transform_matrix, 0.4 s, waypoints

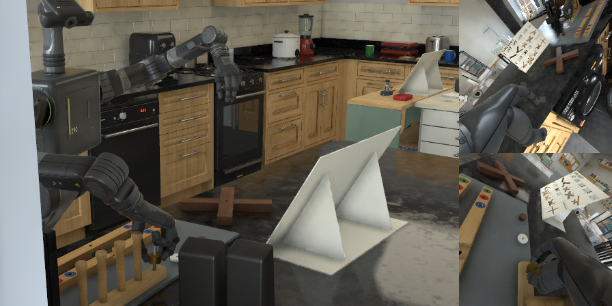R 517 -518 66, 0 0 -100, 67 74 0, 20, tips 16 31 124, 23 65 125, 5 66 125, -10 40 62, -21 39 56. L 406 402 250, 0 -1 -100, -71 71 0, 49, tips 15 -15 124, 24 -79 125, 7 -79 126, -10 -40 66, -21 -39 59. Camera 1015 -1695 625, -26 93 -25, 96 27 1
right matrix: -0.740 0.673 -0.001 0.517 0.673 0.740 0.000 -0.518 0.001 -0.001 -1.000 0.066; gripper: 0.020; thumb: 0.016 0.031 0.124; index: 0.023 0.065 0.125; middle: 0.005 0.066 0.125; ring: -0.010 0.040 0.062; little: -0.021 0.039 0.056
left matrix: -0.706 -0.708 0.002 0.406 -0.708 0.706 -0.005 0.402 0.003 -0.005 -1.000 0.250; gripper: 0.049; thumb: 0.015 -0.015 0.124; index: 0.024 -0.079 0.125; middle: 0.007 -0.079 0.126; ring: -0.010 -0.040 0.066; little: -0.021 -0.039 0.059

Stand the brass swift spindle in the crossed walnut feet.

right matrix: -0.740 0.672 -0.002 0.520 0.672 0.740 0.000 -0.445 0.001 -0.001 -1.000 0.099; gripper: 0.005; thumb: 0.017 0.056 0.114; index: 0.021 0.053 0.121; middle: 0.005 0.052 0.119; ring: -0.010 0.041 0.058; little: -0.021 0.040 0.053
left matrix: -0.706 -0.708 0.003 0.406 -0.708 0.706 -0.006 0.402 0.002 -0.006 -1.000 0.250; gripper: 0.051; thumb: 0.015 -0.014 0.124
